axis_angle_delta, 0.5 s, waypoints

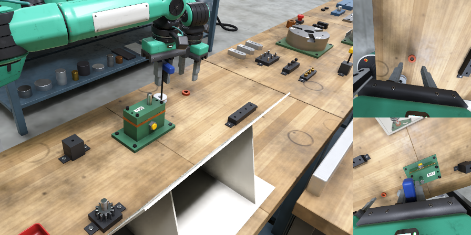R 629 188 170, 0 0 -100, -43 -90 0, 17. L 605 418 82, 0 0 -100, 97 -24 0, 50. Camera 985 -468 580, -34 74 -58, 88 46 7

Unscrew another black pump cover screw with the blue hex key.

right position: 0.1 0.0 0.0; rotation: 0.00 0.00 -1.00 62.3; gripper: 0.0
left position: 0.0 0.0 0.0; rotation: 0.95 0.19 0.23 0.1
